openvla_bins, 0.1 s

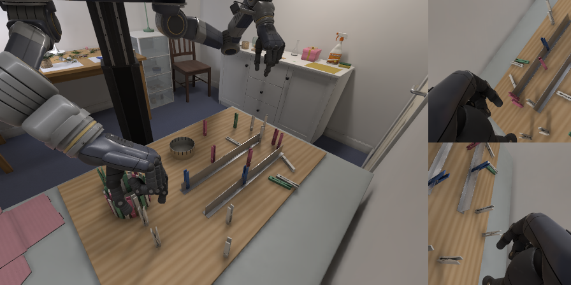R -122 105 348, 12 95 28, 92 -21 33, 28, tips 15 16 125, 15 74 125, 6 44 74, -10 40 66, -22 39 59. L 167 -253 679, -5 79 62, -34 -59 73, 28, tips 15 -16 125, 15 -74 125, 6 -44 74, -10 -40 66, -21 -39 60. Base. Camera 473, 4 -79 -61

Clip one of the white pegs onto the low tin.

128 131 130 129 128 130 47 128 130 128 128 128 128 128 128 128 128 128 128 128 128 128 128 135 133 128 130 130 48 128 126 128 128 128 128 128 128 128 128 128 128 128 128 128 128 128 128
